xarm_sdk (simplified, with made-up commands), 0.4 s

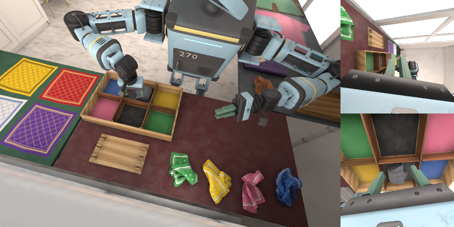R 326 -280 141, -13 1 -99, 15 -99 -3, 72. L 437 119 294, 45 -88 -18, -22 -30 93, 12. Base. Camera 785 -43 793, -51 -4 -86, -22 97 9
right.set_servo_cartesian([326.3, -279.8, 141.2, -178.4, 7.3, 9.1])
right.set_gripper_position(553)
left.set_servo_cartesian([436.6, 119.1, 293.8, 100.9, -19.1, 23.4])
left.set_gripper_position(92)
base.move(0.0, 0.0, 0.0)

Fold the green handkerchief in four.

right.set_servo_cartesian([326.1, -279.9, 141.1, -178.4, 7.3, 9.1])
left.set_servo_cartesian([442.8, 107.7, 285.4, 103.2, -25.8, 17.3])
